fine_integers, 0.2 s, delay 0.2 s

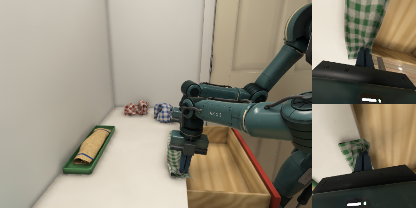R 509 -127 796, 11 -1 -99, -99 2 -12, 2. L 506 87 796, 12 0 -99, -99 -2 -12, 3. Base. Camera 528 665 1208, 11 -94 -32, -99 -11 0
50939,-12719,79550,-21403,21935,-1367,245,50609,8724,79604,-21819,21360,-1237,290,0,0,0

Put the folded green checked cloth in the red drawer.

50124,-12694,79450,-21570,21749,-1196,102,49835,8771,79657,-21845,21360,-1216,41,-9,2,0
